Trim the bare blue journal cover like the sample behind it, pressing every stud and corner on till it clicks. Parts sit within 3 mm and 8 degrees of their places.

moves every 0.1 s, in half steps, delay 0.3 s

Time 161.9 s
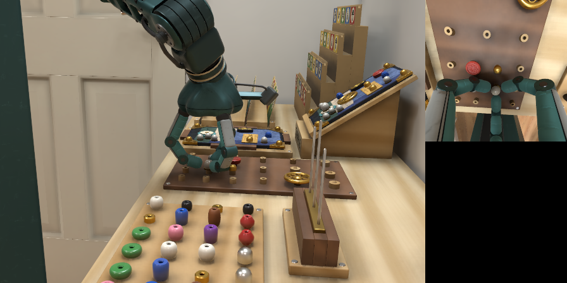C516 R502561425500600500450500413022t500481636i517510636m484510636e453475455

Rt500503500i498499500m502499500
Rt500506500i496498500m504498500
Rm504498500
Rt500504500i496498500m504497500
Rt500499500i496498500m501500500
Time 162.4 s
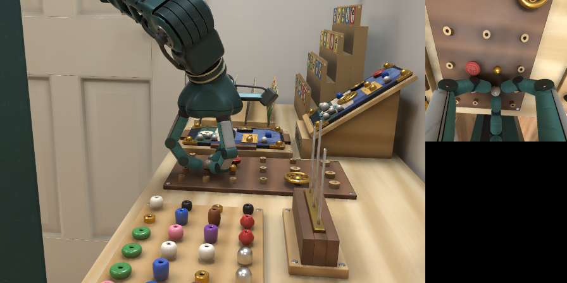C516 R502562425500600500450500413020t500482636i516509636m484509636e453475455

Ri499499501
Rt500502498i498499498m503498497
hold
Ri498499498m504498498
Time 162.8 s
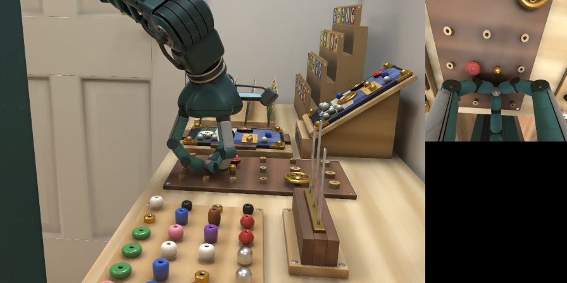C516 R501562426500600500450500413013t500485637i512507637m487508637e453475455

hold
hold
R500494500
R500490500
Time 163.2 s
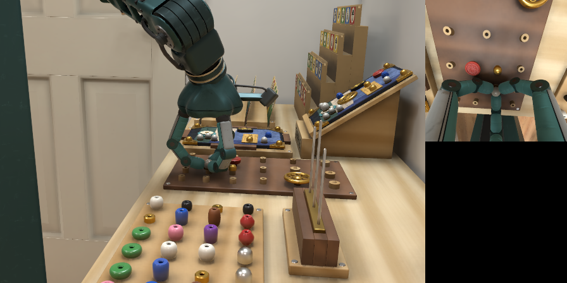C516 R501562425500600500450500413012t500486636i512507636m487507636e453475455

R500486500
R500482503500498500500
R499478513500486500500
R498478531500470500500
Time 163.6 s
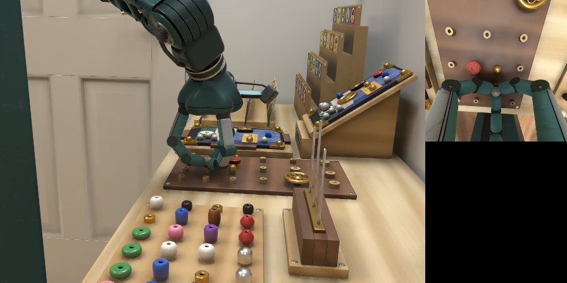C516 R501560425500600500450500413012t500486636i512507636m487507636e453475455

R497478561500454500500
R494480591500442500500
R494486610500438500500
R494492619500438500500t500503499m504498498
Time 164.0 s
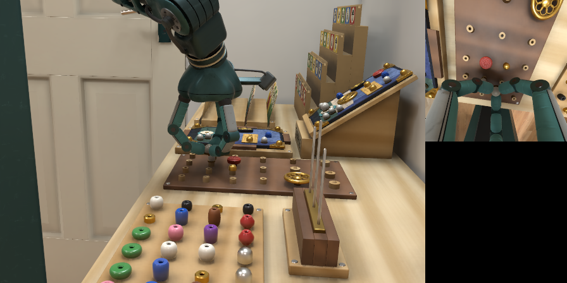C516 R501556430500600500464500407012t500486636i512507636m487507636e451475456

R493498620501440499500i497498498m504498497
R493504615503440500500m505498497
R495508595503446500500t500503498m505498497
R497508572503456500500m505498497
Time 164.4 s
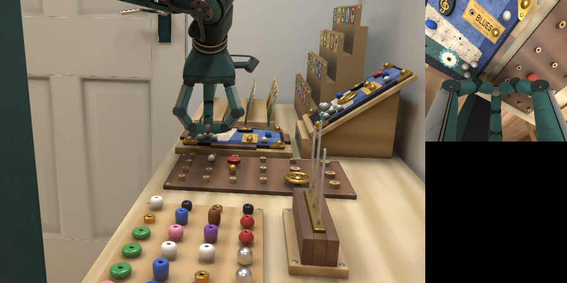C516 R500553454500600499509499400012t500486636i512507636m488507636e442474453

R500508550503468500500m505498497
R501508531503480500500
R500508517t500502499i498499499m504499498
R500506508501498501500m504499498
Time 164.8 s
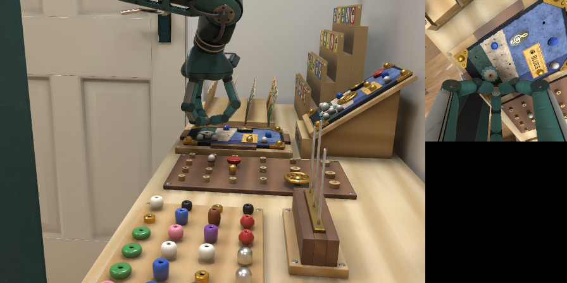C516 R499554472500600499544499410012t500486636i512507636m488507636e445474445

R500504503m504499498
Rm504499498
R500500500m504499498
hold
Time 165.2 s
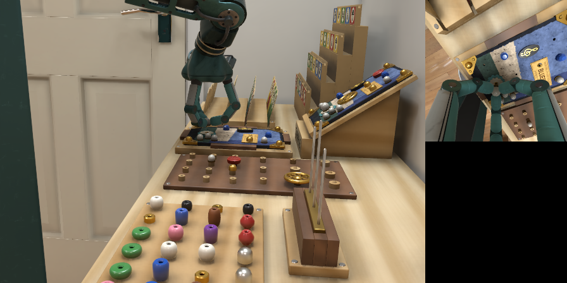C516 R499556476500600500550500413012t500486636i512507636m487507636e448475444

hold
R500506500
R501512501
R503512500m504499498
R503510500m504499498
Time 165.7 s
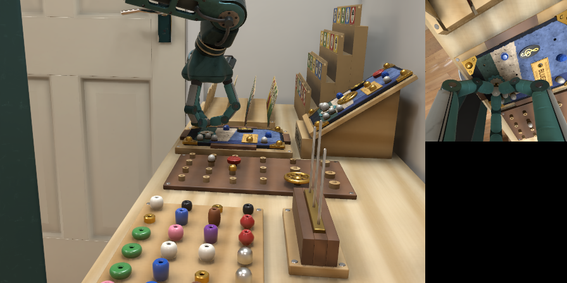C516 R499556476500600500550500413012t500486636i512507636m487507636e448475444

R500508500m504499498
R500506500m504499498
Rm504499498
R500500500m504499498
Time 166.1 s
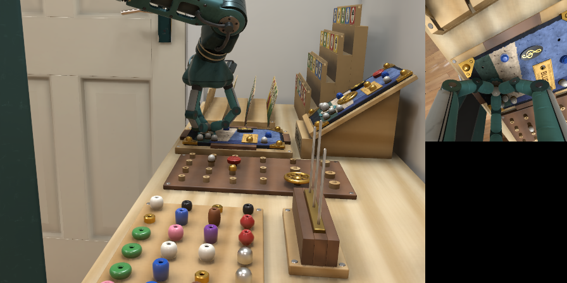C516 R499559476500600500550500413012t500486636i512507636m487507636e449475445

Rm504499498
Rm504499498
Rm504499498
Rm504500498
Rm504500497
Rm504499497
Rt500503498i496499499m506499497
R500502500t500507495i492496495m511496493
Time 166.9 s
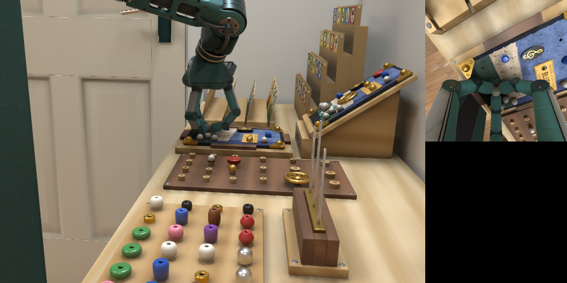C516 R499559476500600500550500413012t500486636i512507636m487507636e449475445

R500504500t500512491i486492489m517493487
R500508500t500513490i484491487m518492485
R499514499t500514489i482490485m520490483
R499520499t500516488i480489483m522489481
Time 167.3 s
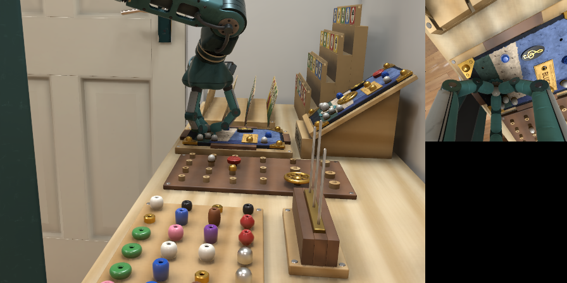C516 R499559476500600500550500413012t500486636i512507636m487507636e449475445

R497526497500500500500t500517487i478487479m523487479
hold
R497524497i478487480
hold
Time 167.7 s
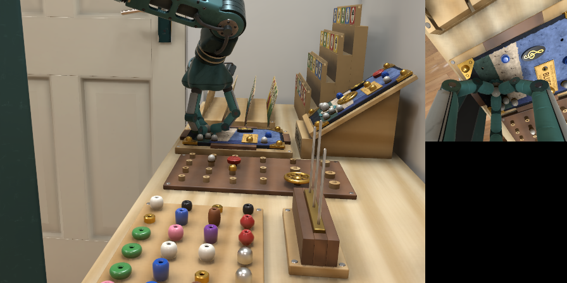C516 R499560476500600500550500413012t500486635i512507635m487507636e450475445

hold
R499508499t500509494i488493491m513492491
R499496499t500500501i499500500m501499500
R500494500t500499500i501500500m499500500
R500494500t500498500i501501500
R499488499t500498499m499501499
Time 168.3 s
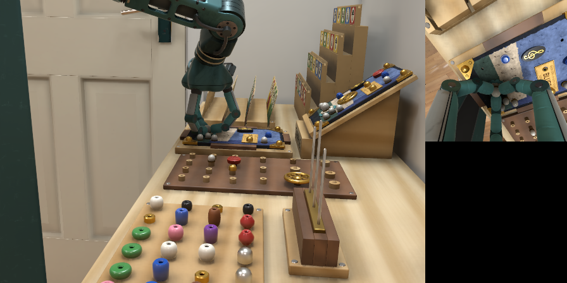C516 R499560476501600501550500413012t500486635i512507635m487507635e450475445

R498480496t500501499i499500499m501500499
R504472484500506500500t500495500i505503500m495503500
R512468467500512500500t500494501i506504501m494503501
R518472443500516500500t500494501
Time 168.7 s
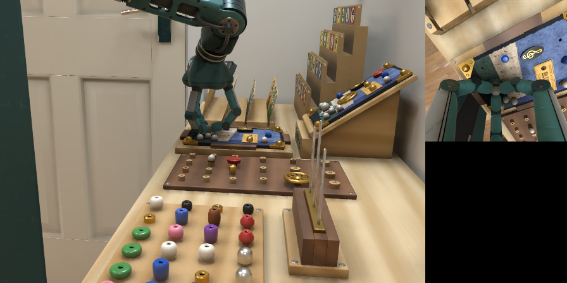C516 R499558476500600500550500413015t500484635i513508635m486508635e449475444

R524478423500520500500t500497501i503502501
R528486413499520501500
R530494407497518500500
R529502409497518500500
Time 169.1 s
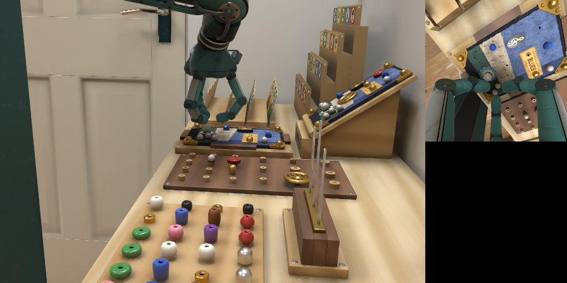C516 R501552469500600501543500410026t500479636i518510636m482511636e446475446

R529508412497518500500
R524516423499516501500
R518520437499514501500
R513518457499510499500
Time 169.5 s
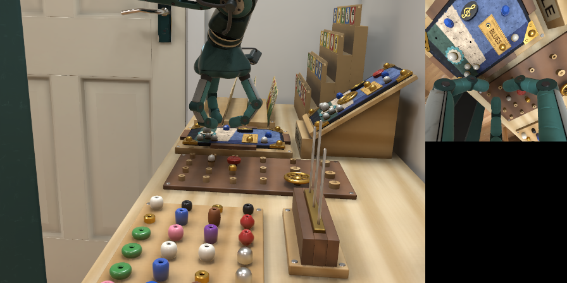C516 R507550450500600501530500405028t500477636i519511636m481511636e451475450

R508516474499506499500
R504514487
R503508494
R501504499
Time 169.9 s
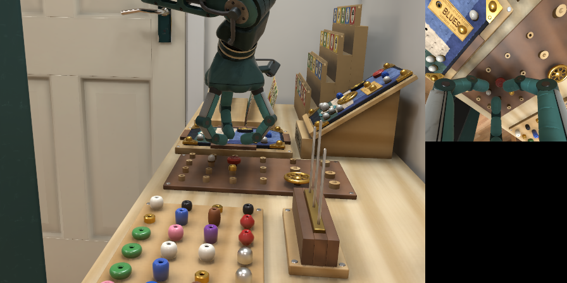C516 R511554436500600501520501402028t500477636i519511636m481511636e459476448

hold
hold
hold
hold
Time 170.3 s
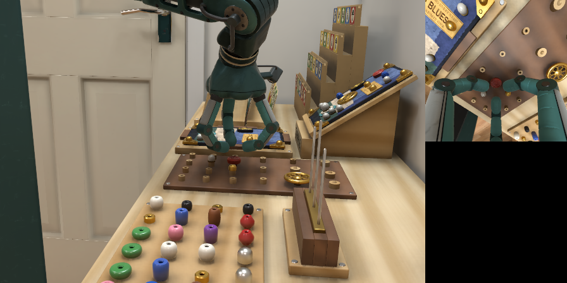C516 R512556434500600500519500402028t500477636i519511636m481511636e461476447

R500512503500502500500
R500524503
R500526500
R501522499499500501500
R500516500
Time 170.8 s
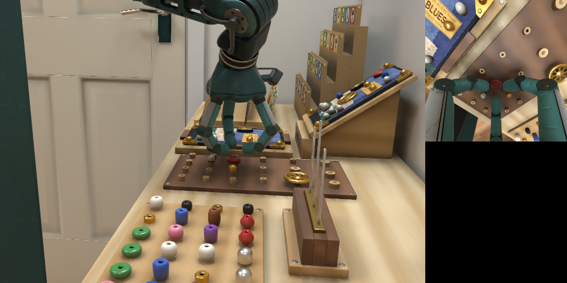C516 R512558435500600500518500402028t500477636i519511636m481511636e461476447

R500508500500500500500
R500504500
hold
hold
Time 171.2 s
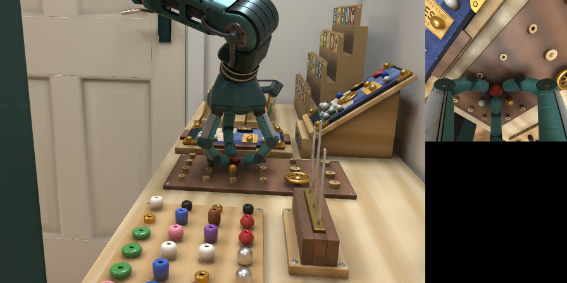C516 R512562434500600500518500402028t500477636i519511636m481511636e463476446

Rt500504500i498499500m502499500
Rt500506500i496498500m504498500
hold
Rt500504500i496498500m504498500
Rt500498500i496498500m499500500
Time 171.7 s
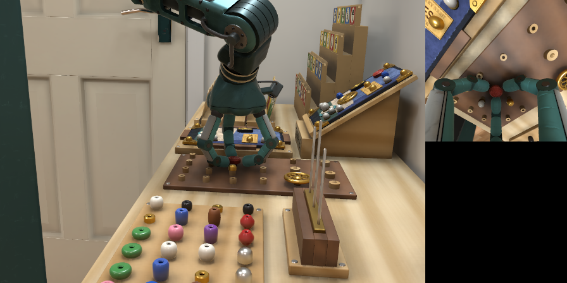C516 R512562434500600500518500402027t500478636i519511636m481511636e463476446

Rt500500499i498499499m502499499
Rt500502498i497498497m504498497
Rt500502499i499499498m503498498
hold
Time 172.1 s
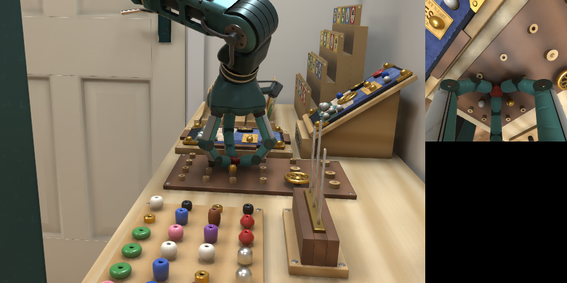C516 R512562434500600500518500402020t500482637i515509637m484509637e463476446

hold
R500494500
R500488500
R500486500
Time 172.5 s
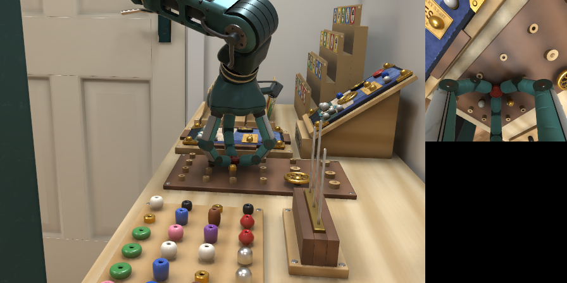C516 R512562434500600500518500402020t500482636i515509636m484509636e463476446

R502484504
R508478521
R515476545
R527480570m502498499
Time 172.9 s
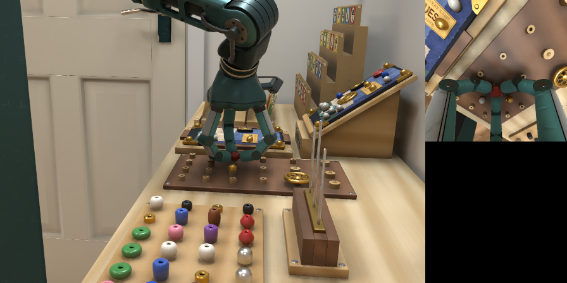C516 R512560434500600500518500402020t500482636i515509636m484509636e462476446

R533486590m502498499
R536492598i498498499m502498499
R536496598501502499500m503498498
R536500598m503497498
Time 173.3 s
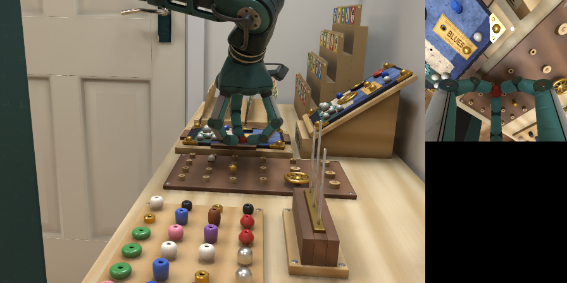C516 R516555446500600499518499402020t500482636i515509636m484509636e460476447

R538504597m502497498
R533506584m502497499
R527508567m502497499
R520510549m502497499
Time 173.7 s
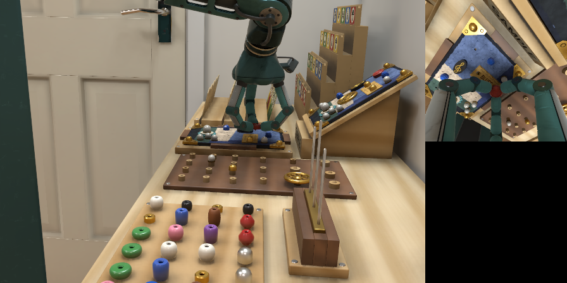C516 R524555467500600499517499401019t500482636i515509636m484509636e463476447

R513510532m502497498
R507508518i498498499m502497498
R504506510i498498499m502497498
Rt500502499i498498499m502497498
